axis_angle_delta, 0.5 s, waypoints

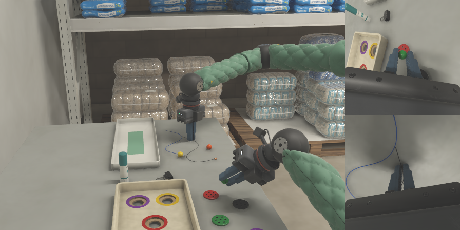R 642 -522 832, 0 0 -100, -87 -49 0, 6. L 676 -100 878, 51 -57 -64, -75 6 -65, 19. Camera 1042 716 1370, -24 -91 -33, -97 26 -2

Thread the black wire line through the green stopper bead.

right position: 0.1 0.1 -0.2; rotation: 0.56 -0.69 -0.45 0.1; gripper: 0.3
left position: 0.0 0.0 0.0; gripper: 0.0
